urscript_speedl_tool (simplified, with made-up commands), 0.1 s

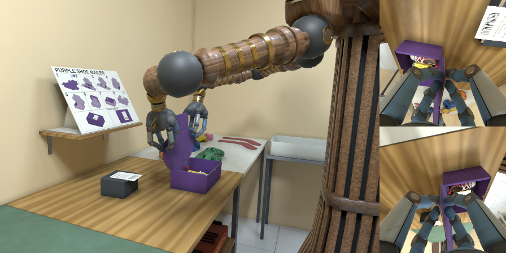R 20 276 1449, -14 93 -35, 24 -31 -92, 19, tips 0 -20 177, 17 0 176, 0 18 176, -19 0 176. L -92 274 1166, 14 93 35, -81 31 -49, 18, tips 0 20 177, 16 0 176, 0 -18 176, -18 0 176. Base. Camera 471, 1 16 99, 100 -3 0

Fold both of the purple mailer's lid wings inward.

right: speedl(in_tool([0.012, 0.014, 0.003, 0.00, -0.18, 0.98]), a=5)
right: rq_move(234)
right: set_thumb([0.000, -0.102, 0.057])
right: set_index([0.154, 0.000, 0.083])
right: set_middle([0.000, 0.140, 0.080])
right: set_ring([-0.126, 0.000, 0.081])
left: speedl(in_tool([0.025, -0.022, 0.001, 0.06, -0.19, -0.93]), a=5)
left: rq_move(237)
left: set_thumb([0.000, 0.108, 0.066])
left: set_index([0.180, 0.000, 0.100])
left: set_middle([0.000, -0.167, 0.098])
left: set_ring([-0.166, 0.000, 0.097])
set_base([0.000, 0.000, 0.00])
